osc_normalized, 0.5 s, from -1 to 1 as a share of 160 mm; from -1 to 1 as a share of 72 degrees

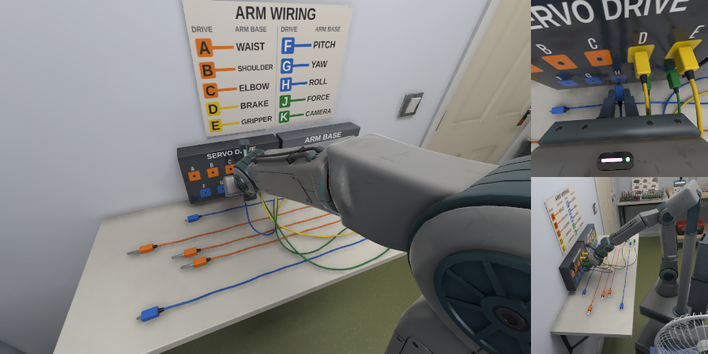R 486 282 69, 61 30 -73, 43 -90 -1, 15. Base. Head 6 36. Camera 11 160 464, 81 9 -58, 11 -99 0

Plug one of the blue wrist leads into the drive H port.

[0.118, 0.055, -0.001, 0.000, 0.000, 0.000, 1.00, 0.000, 0.000, 0.000, 0.000, 0.000]
